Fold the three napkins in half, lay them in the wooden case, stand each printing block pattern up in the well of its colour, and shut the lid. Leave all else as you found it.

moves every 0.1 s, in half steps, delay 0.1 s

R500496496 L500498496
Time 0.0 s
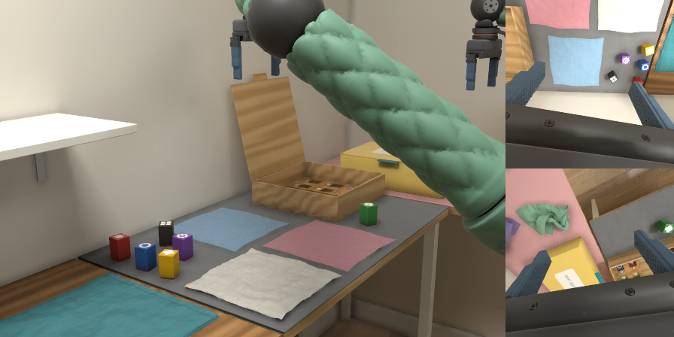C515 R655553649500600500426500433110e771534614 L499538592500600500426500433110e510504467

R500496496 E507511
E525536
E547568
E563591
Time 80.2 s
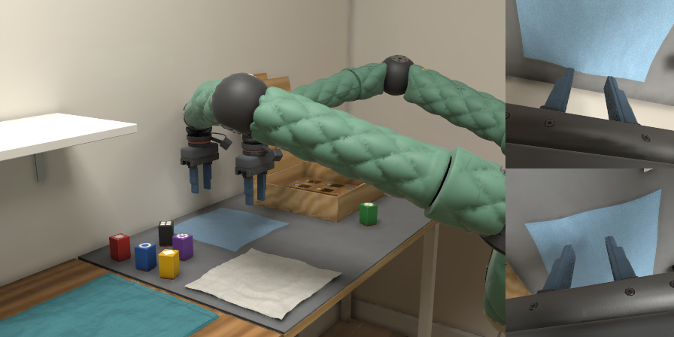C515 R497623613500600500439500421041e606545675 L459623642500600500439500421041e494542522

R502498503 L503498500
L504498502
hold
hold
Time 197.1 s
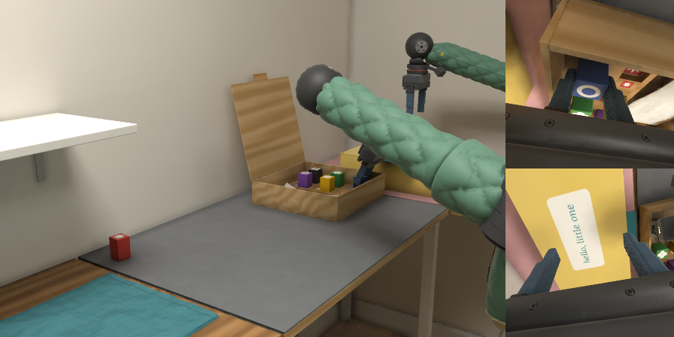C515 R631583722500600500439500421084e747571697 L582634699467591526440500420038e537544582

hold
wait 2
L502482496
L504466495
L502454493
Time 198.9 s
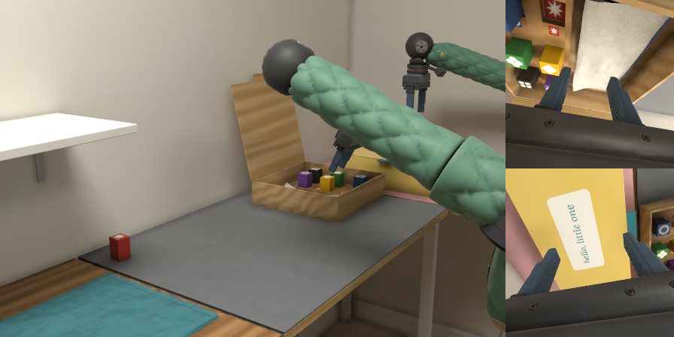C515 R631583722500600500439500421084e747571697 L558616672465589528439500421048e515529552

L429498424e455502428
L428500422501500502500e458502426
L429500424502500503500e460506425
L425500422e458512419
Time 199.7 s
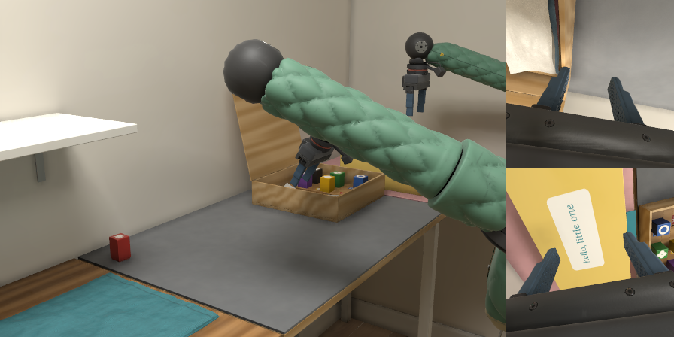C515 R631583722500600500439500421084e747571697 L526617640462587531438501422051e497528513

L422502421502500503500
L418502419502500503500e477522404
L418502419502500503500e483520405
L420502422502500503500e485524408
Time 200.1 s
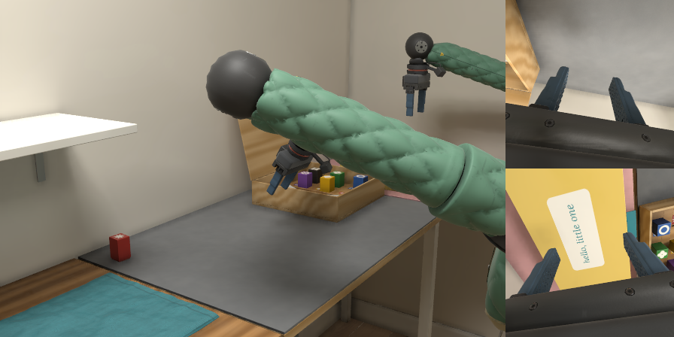C515 R631583722500600500439500421084e747571697 L510618624460586532438500422054e491532492

L422504424502500503500e487528411
L419504424e490530412
L421504427501502502500e494530416
L422504428502502503500e498530421
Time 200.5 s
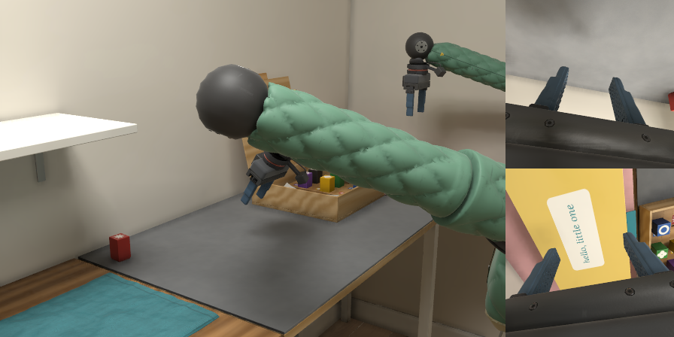C515 R631583722500600500439500421084e747571697 L493619608458584534437500422054e489536470

L421504430e499534423
L425504434502500503500e502532433
L427504438e504530439
L427504440501500502500e505528441
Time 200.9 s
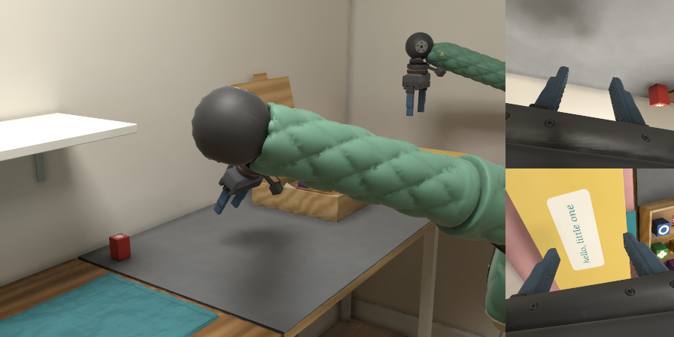C515 R631583722500600500439500421084e747571697 L476621594457583536436500423054e490543452

L428506442501502502500e505528448
L431504447e506526455
L434506450e505524464
L438506455501500502500e501532469
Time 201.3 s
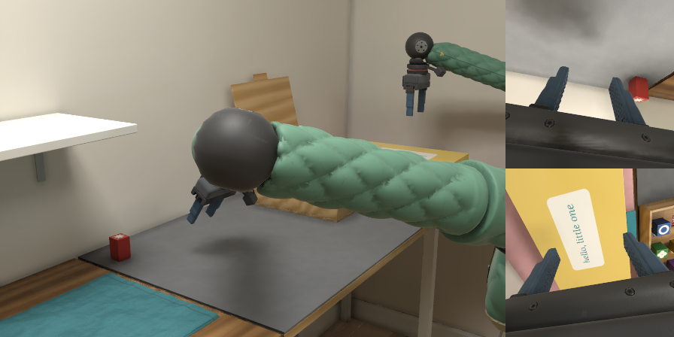C515 R631583722500600500439500421084e747571697 L461622582457582537436500423054e492548438

L436506459501502502500e497550470
L434508463
L430512468500502500500
L426512476
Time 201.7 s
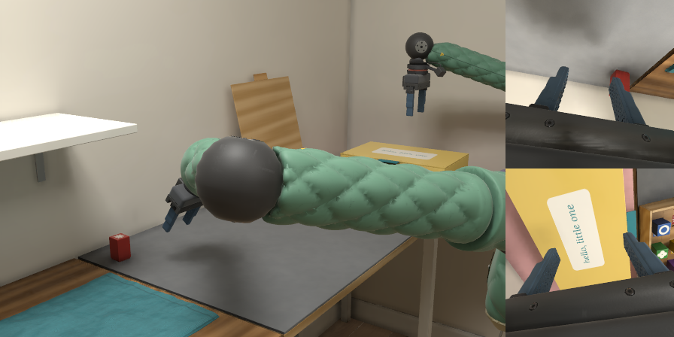C515 R631583722500600500439500421084e747571697 L445625573457582538435500424054e492557429

L424514480501502502500
L425514484501504502500
L433514488500504500500
L444510493
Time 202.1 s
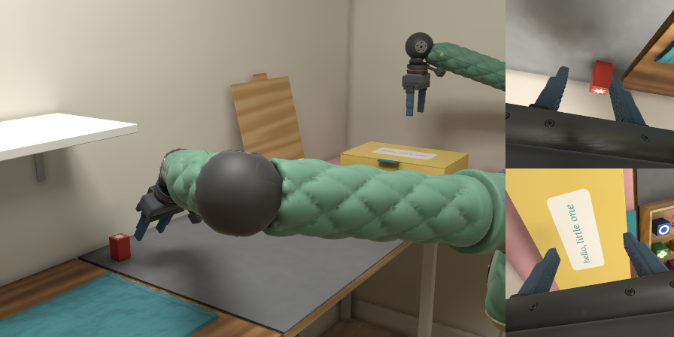C515 R631583722500600500439500421084e747571697 L431628569457582539433500426054e492560429

L459506496500502500500e491500522
L478502497
L495498496
hold
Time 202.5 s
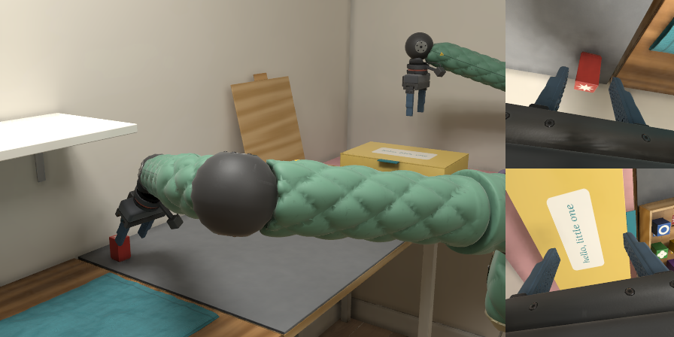C515 R631583722500600500439500421084e747571697 L422630569458582539432500427054e491560431

hold
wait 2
L500498500
hold
L502498499
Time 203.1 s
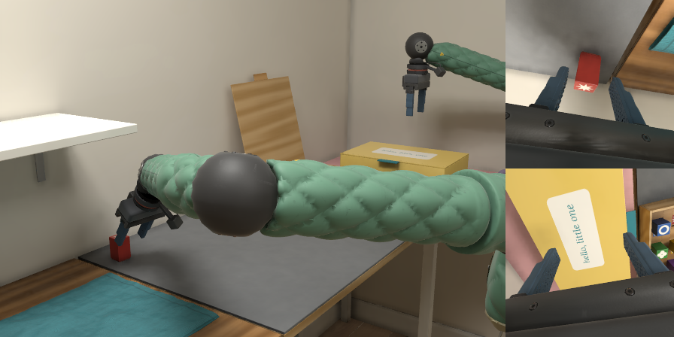C515 R631583722500600500439500421084e747571697 L422630569458582539432500427054e491561431

hold
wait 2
L495502504
L487508510
L484512515
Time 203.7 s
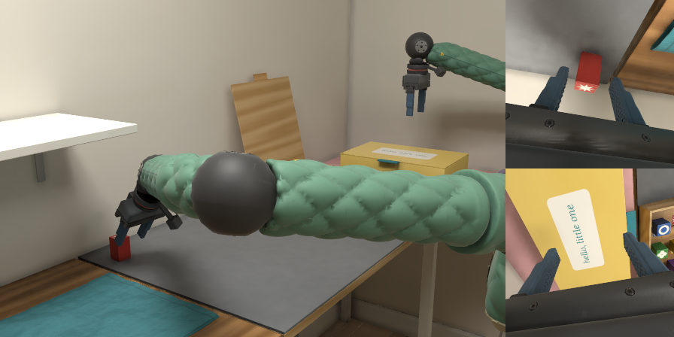C515 R631583722500600500439500421084e747571697 L422631570458582539432500427054e491561432

L481512517
L481512517
L479512516
L483510513
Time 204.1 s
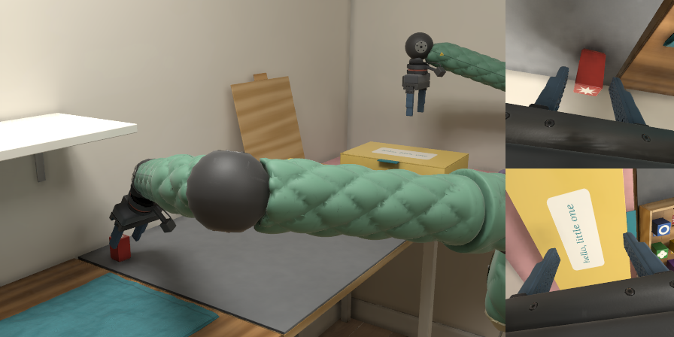C515 R631583722500600500439500421084e747571697 L417634574458582539432500427054e489561437

L485506514
L489506511
L489504509
hold
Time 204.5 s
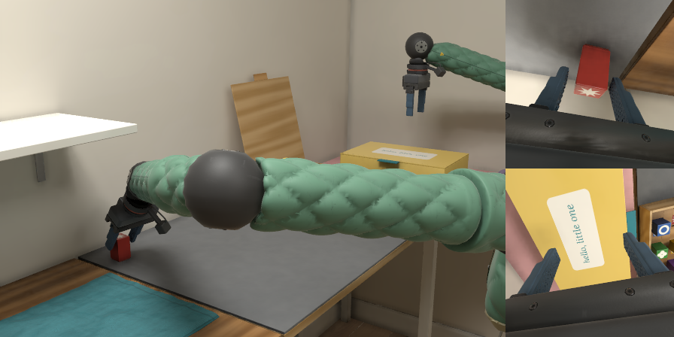C515 R631583722500600500439500421084e747571697 L414636577458582539432500427054e487562442

hold
L500496497
hold
L500498497501500502473
hold
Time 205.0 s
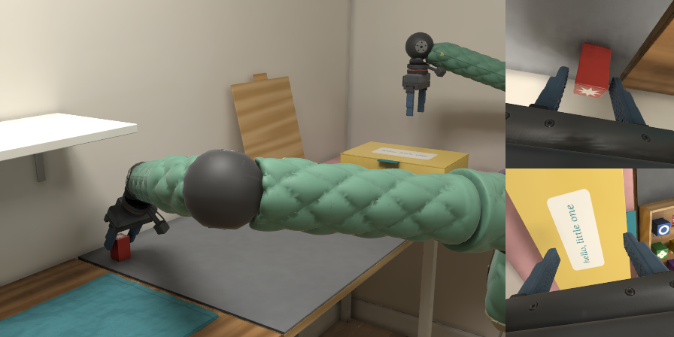C515 R631583722500600500439500421084e747571697 L413636577458582539432500427054e487562442

L500498497500500500500
hold
hold
hold
L504492495e499494508
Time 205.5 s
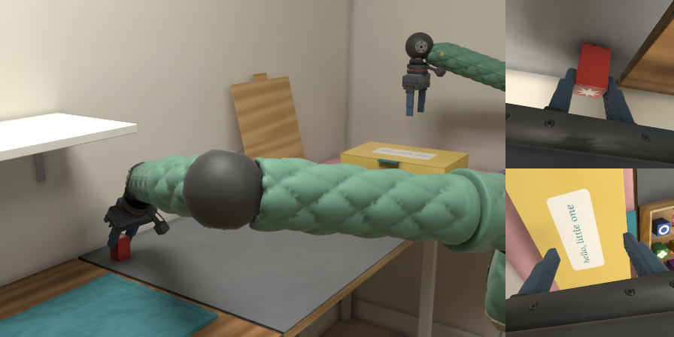C515 R631583722500600500439500421084e747571697 L413636577458582539432500427035e487562442

L507488490
L512482486
L518482484
L527480487
